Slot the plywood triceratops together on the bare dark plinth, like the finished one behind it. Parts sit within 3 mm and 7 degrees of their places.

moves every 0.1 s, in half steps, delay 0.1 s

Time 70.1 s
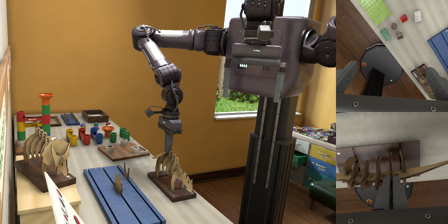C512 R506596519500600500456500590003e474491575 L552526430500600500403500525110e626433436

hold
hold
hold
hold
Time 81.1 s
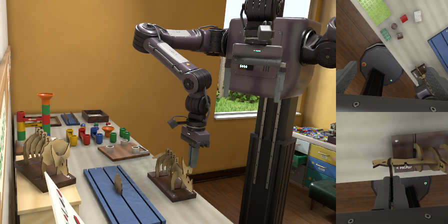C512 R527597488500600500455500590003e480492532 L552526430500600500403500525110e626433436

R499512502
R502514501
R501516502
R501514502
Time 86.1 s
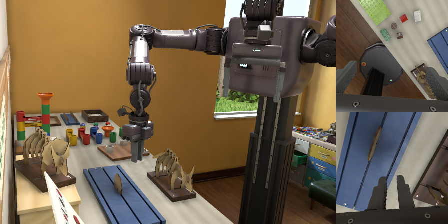C512 R476597489500600500565500576015e474492554 L552526430500600500403500525110e626432436

R446528501499536502500
R456530502500538500500
R468530502500538500500
R481532501499532502500e504520487
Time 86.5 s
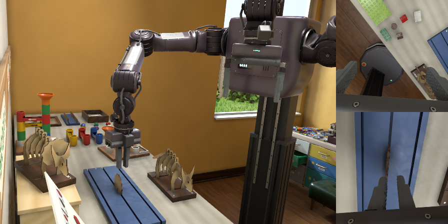C512 R466604490500600501584499554015e474497553 L552526430500600500403500525110e626432436

R491532502499522502500e504518487
R498530501500512500500e505518483
R502530501
R502528501
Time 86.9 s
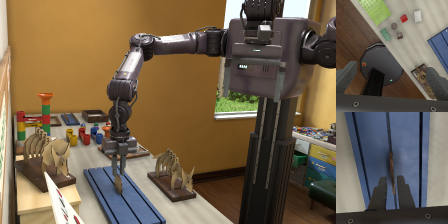C512 R464611490500600501589499545015e475501551 L552526430500600500403500525110e626433436

R502522501
R502512501
R502502501
hold
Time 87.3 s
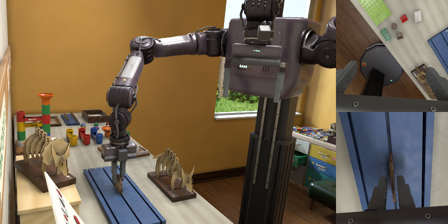C512 R464615490500600501589500545015e476503550 L552526430500600500403500525110e626433436

hold
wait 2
R501498502499500502485
hold
R502498501
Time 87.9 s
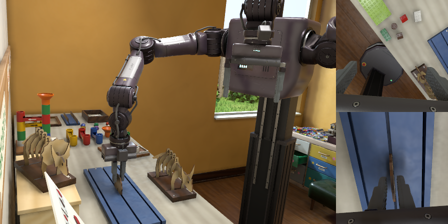C512 R464615490500600500589500545015e476503550 L552526430500600500403500525110e626433436

hold
hold
hold
R502496501
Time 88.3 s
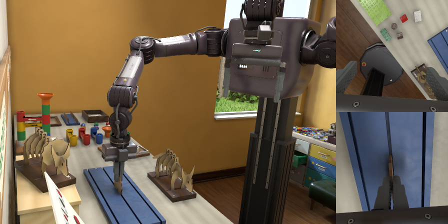C512 R464615490500600500589500545003e476503550 L552526430500600500403500525110e626433436

R502488501
R502476501500498500500
R504466501500492500500
R506462502500486500500
